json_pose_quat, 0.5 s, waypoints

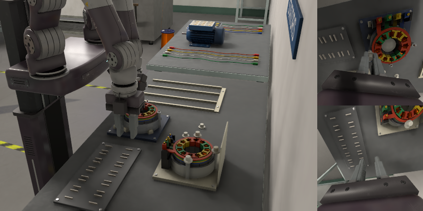R 396 -343 189, 0 0 -100, 100 0 0, 30. L 308 -67 114, 0 0 -100, 35 94 0, 14. Base. Camera 724 -1087 687, -27 85 -46, 95 30 -1
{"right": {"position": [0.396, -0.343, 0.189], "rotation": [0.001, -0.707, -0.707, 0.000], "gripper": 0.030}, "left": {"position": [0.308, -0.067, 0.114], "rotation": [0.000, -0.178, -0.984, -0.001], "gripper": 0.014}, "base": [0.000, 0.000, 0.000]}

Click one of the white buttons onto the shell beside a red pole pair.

{"right": {"position": [0.397, -0.343, 0.189], "rotation": [0.002, -0.707, -0.707, 0.000]}, "left": {"position": [0.309, -0.067, 0.100], "rotation": [-0.004, -0.182, -0.983, 0.000], "gripper": 0.000}}
